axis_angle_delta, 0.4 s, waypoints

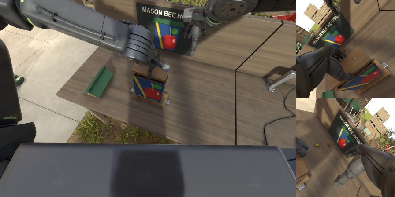R 483 -148 312, 0 0 -100, 100 0 0, 81, tips 13 -10 103, 20 87 105, 5 89 106, -9 34 57, -18 33 51. L 435 -16 222, 0 1 -100, -93 37 0, 52, tips 12 -8 104, 18 -73 106, 4 -73 105, -10 -73 102, -23 -69 92. Base. Camera 119 0 565, 47 1 -88, 1 -100 0

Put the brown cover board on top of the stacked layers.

right position: 0.0 0.0 0.0; thumb: 0.0 0.0 0.0; index: 0.0 0.2 -0.1; middle: 0.0 0.0 0.0; ring: 0.0 0.0 0.0; little: 0.0 0.0 0.0
left position: -0.1 0.0 -2.0; rotation: -0.08 -0.37 -0.92 0.1; gripper: 3.8; thumb: 0.0 -0.8 0.0; index: 0.0 0.4 0.0; middle: 0.0 0.3 0.0; ring: 0.0 0.1 0.0; little: 0.0 0.0 0.0
base: 0.0 0.0 0.0
